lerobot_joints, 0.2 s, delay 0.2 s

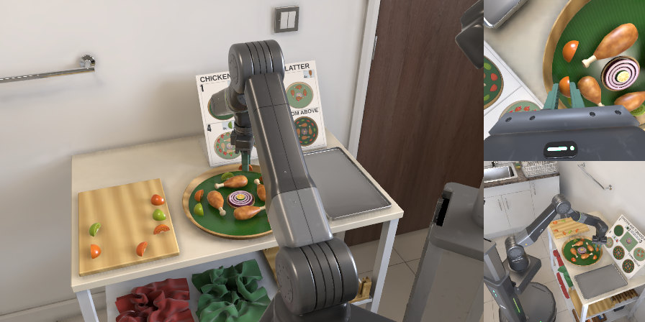R joints 44 59 61 0 60 -63, 468 -488 49, 0 0 -100, -32 95 0, 20. Torso joints 454. Base. Camera -109 560 866, 41 -72 -56, -87 -49 -1
{"j1.pos": 44.1, "j2.pos": 59.3, "j3.pos": 60.5, "j4.pos": -0.2, "j5.pos": 60.3, "j6.pos": -62.8, "grip.pos": 18, "t1.pos": 454.3, "forward.pos": 0.0, "left.pos": 0.0, "turn_left.pos": 0.0}

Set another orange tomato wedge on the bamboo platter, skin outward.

{"j1.pos": 44.4, "j2.pos": 59.4, "j3.pos": 60.9, "j4.pos": -0.3, "j5.pos": 59.5, "j6.pos": -63.5, "grip.pos": 15, "t1.pos": 454.3, "forward.pos": 0.0, "left.pos": 0.0, "turn_left.pos": 0.0}
